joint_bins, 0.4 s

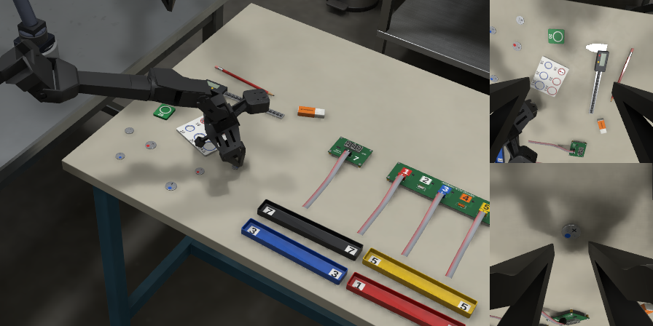R joints 42 56 49 1 51 -4, 546 -35 828, 29 27 -92, -71 71 -2, 27. L joints 54 22 59 0 97 54, 334 88 1078, 2 -4 -100, 0 100 -4, 66. Camera 1097 -1150 2010, -31 65 -69, 88 47 4

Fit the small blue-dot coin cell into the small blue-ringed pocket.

128 131 129 128 128 128 106 128 128 128 128 128 128 255
